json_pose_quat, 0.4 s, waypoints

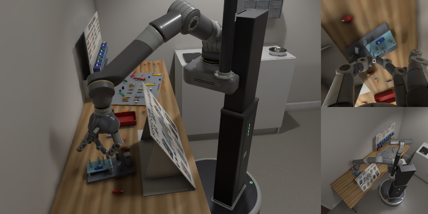R 181 684 955, 6 2 -100, 96 29 7, 7, tips 0 -17 175, 30 105 172, 0 13 177, -30 99 175. Base. Camera -486 1220 1611, 52 -70 -50, -81 -58 -4
{"arm": {"position": [0.181, 0.684, 0.955], "rotation": [0.020, 0.596, 0.802, 0.027], "gripper": 0.007, "thumb": [0.000, -0.017, 0.175], "index": [0.030, 0.105, 0.172], "middle": [0.000, 0.013, 0.177], "ring": [-0.030, 0.099, 0.175]}, "base": [0.000, 0.000, 0.000]}

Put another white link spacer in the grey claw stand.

{"arm": {"position": [0.181, 0.685, 0.952], "rotation": [0.019, 0.595, 0.803, 0.028], "gripper": 0.000, "thumb": [0.000, -0.009, 0.172], "index": [0.030, 0.108, 0.170], "middle": [0.000, 0.000, 0.172]}}
